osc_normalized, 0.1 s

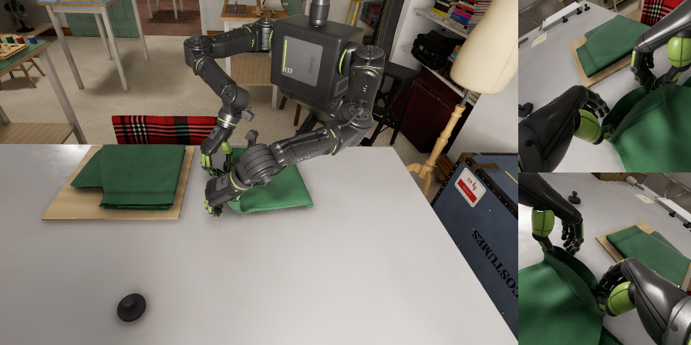R 551 62 39, -1 27 -96, 96 -28 -9, 21, tips 16 28 124, 21 65 125, 4 63 125, -13 63 122, -28 65 109. L 628 166 37, -26 -8 -96, -65 76 11, 22, tips 16 -28 124, 20 -65 125, 4 -64 125, -13 -64 122, -28 -65 110. Base. Camera 982 583 618, -57 -49 -66, -67 74 3

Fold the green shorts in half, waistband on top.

[-0.004, -0.014, 0.002, -0.002, -0.014, 0.004, 0.60, -0.003, 0.009, 0.002, 0.000, 0.018, 0.000, 0.000, 0.000, 0.000, 0.000, -0.019, 0.000, -0.001, -0.024, 0.000, 0.012, 0.008, 0.003, 0.000, 0.000, 0.000, 0.60, 0.000, 0.000, 0.000, 0.000, 0.000, 0.000, 0.000, 0.000, 0.000, 0.000, 0.000, 0.000, 0.000, 0.000, 0.000, 0.000, 0.000, 0.000]
